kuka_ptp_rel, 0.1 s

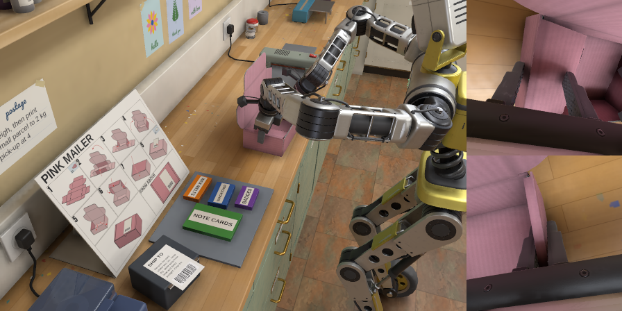R joints 100 27 -114 108 -125 67 -85, 510 -82 28, 57 -1 -82, -1 -100 0, 9. L joints 107 38 -114 98 -78 56 -125, 501 112 63, 18 -28 -94, -4 -96 28, 52. Torso joints 372. Base. Camera 132 1244 862, 31 -74 -60, -92 -39 0

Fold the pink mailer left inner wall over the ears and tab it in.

R: GRIP(7.6)
L: PTP_REL {A1 1.30, A2 -1.79, A3 -2.51, A4 1.62, A5 -5.20, A6 -0.62, A7 5.46}
L: GRIP(47.3)
